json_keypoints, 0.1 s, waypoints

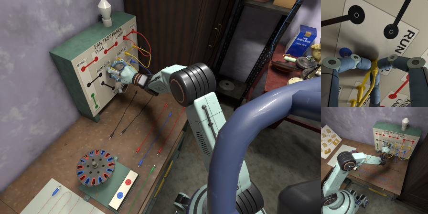R 671 -294 275, 100 0 1, -1 -11 99, 14, tips 0 -15 131, 13 7 131, -13 8 132. Base. Camera 140 236 852, 26 -58 -77, -88 -46 5
{"arm": {"points": [551.1, -294.4, 273.8, 671.3, -292.0, 258.2, 670.9, -295.7, 292.1], "thumb": [0.0, -15.5, 131.0], "index": [12.7, 7.0, 131.5], "middle": [-12.8, 8.1, 131.9]}, "base": [0.0, 0.0, 0.000]}

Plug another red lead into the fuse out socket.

{"arm": {"points": [549.8, -294.6, 275.4, 669.8, -291.7, 256.1, 669.8, -295.9, 294.5], "thumb": [0.0, -18.6, 132.0], "index": [16.3, 9.1, 132.4], "middle": [-16.2, 9.5, 131.9]}, "base": [-0.5, 0.1, 0.000]}
